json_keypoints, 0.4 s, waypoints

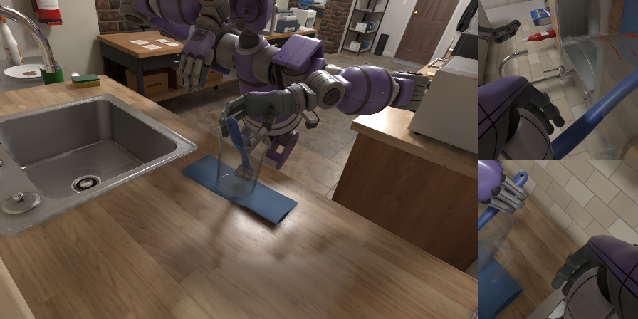R 406 75 204, 10 3 -99, 92 38 10, 38, tips 15 20 124, 21 73 126, 4 73 125, -13 74 121. L 495 296 181, 91 11 -41, -13 99 -3, 44, tips 15 -17 124, 21 -77 125, 4 -76 125, -12 -76 121. Camera 912 606 472, -67 -48 -56, -64 76 11
{"right": {"points": [394.2, 70.9, 323.3, 378.8, 64.0, 201.0, 432.5, 85.9, 206.9], "thumb": [15.2, 20.2, 124.4], "index": [21.1, 73.3, 125.6], "middle": [3.5, 73.5, 125.3], "ring": [-12.9, 74.2, 121.2]}, "left": {"points": [386.3, 282.9, 230.1, 491.1, 327.3, 180.4, 499.3, 263.8, 182.2], "thumb": [15.2, -17.4, 124.4], "index": [21.4, -76.6, 125.5], "middle": [3.6, -76.3, 125.5], "ring": [-12.2, -76.5, 121.2]}}

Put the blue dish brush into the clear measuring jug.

{"right": {"points": [394.2, 70.8, 323.3, 379.1, 64.0, 201.0, 432.3, 85.8, 206.9], "thumb": [15.3, 19.9, 124.3], "ring": [-12.9, 74.1, 121.2]}, "left": {"points": [346.3, 288.5, 279.1, 451.1, 333.0, 229.4, 459.3, 269.3, 231.2], "thumb": [14.5, -17.2, 124.5], "middle": [3.6, -75.8, 125.5], "ring": [-12.2, -76.6, 121.1]}}
